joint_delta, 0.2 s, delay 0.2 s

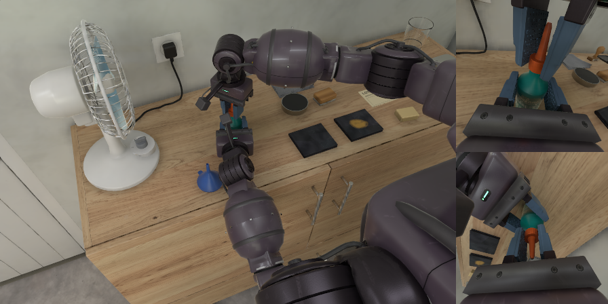R joints 91 10 -61 55 -111 92 -68, 701 120 113, 1 -1 -100, 79 61 0, 23. L joints 23 -4 1 101 29 -27 147, 699 121 60, 94 -32 -9, -32 -95 0, 47. Torso joints 188. Camera 76 340 745, 60 -19 -77, -36 -93 -5

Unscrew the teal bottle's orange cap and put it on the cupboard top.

R502501501501501503502477 L500500500500500500500495
